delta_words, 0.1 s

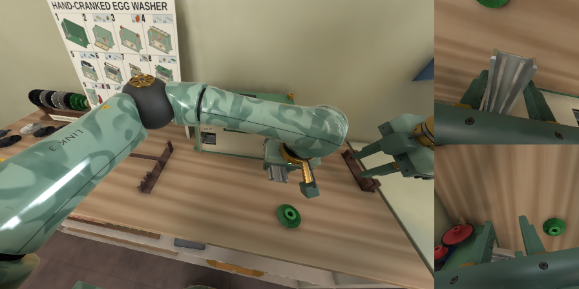R 354 281 214, -9 95 29, -11 28 -95, 37. L 176 349 255, 6 94 33, -98 0 18, 52. Base. Head 11 45. Camera 454, 0 71 71, 100 0 0

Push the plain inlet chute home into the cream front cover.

R down 1 away 1 L right 1 down 1 away 9 tipaway 0 close 10 B500500500
